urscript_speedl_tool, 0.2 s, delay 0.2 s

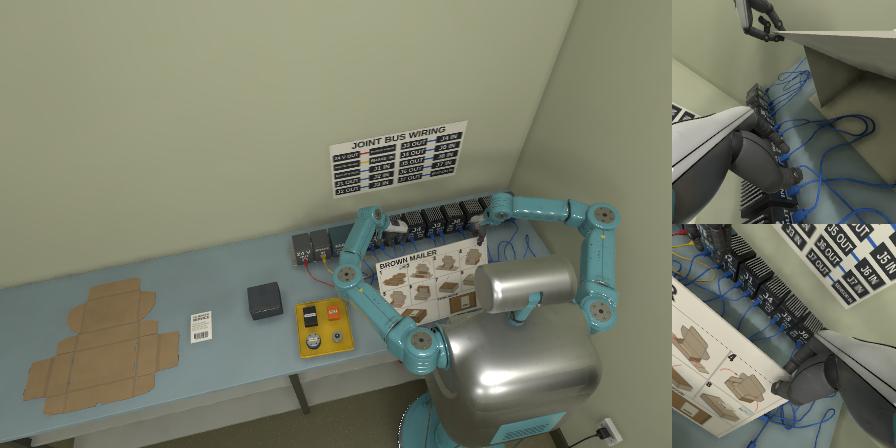R 454 1244 907, 8 93 -35, -22 36 91, 0, tips 15 41 124, 17 53 125, 7 44 64. L 170 1312 967, 2 100 2, -94 3 -33, 15, tips 15 -26 124, 15 -68 126, 6 -44 74. Base. Camera 1492, -4 78 63, 100 5 0

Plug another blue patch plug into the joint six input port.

speedl(in_tool([0.034, -0.008, 0.000, 0.00, 0.00, 0.00]), a=5) # right
rq_move(255) # right
set_thumb([0.000, 0.000, 0.000]) # right
set_index([0.000, 0.000, 0.000]) # right
set_middle([0.000, 0.000, 0.000]) # right
speedl(in_tool([0.000, 0.000, 0.000, 0.00, 0.00, 0.00]), a=5) # left
rq_move(216) # left
set_thumb([0.000, 0.000, 0.000]) # left
set_index([0.000, 0.000, 0.000]) # left
set_middle([0.000, 0.000, 0.000]) # left
set_base([0.000, 0.000, 0.00])
